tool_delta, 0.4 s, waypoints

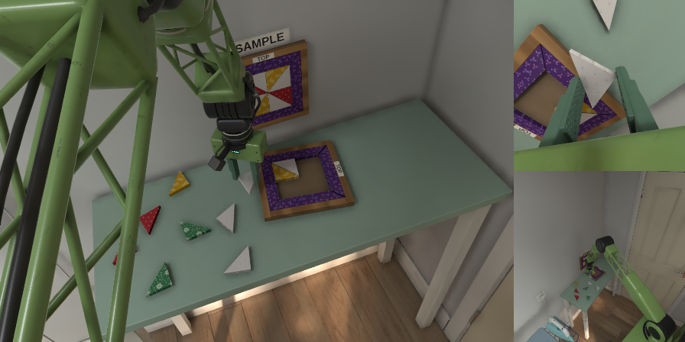R -110 701 619, 0 100 0, -95 0 30, 40. Base. Camera 759, -9 74 67, 99 12 0

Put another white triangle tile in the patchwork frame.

R468431521500499536461 B500500500
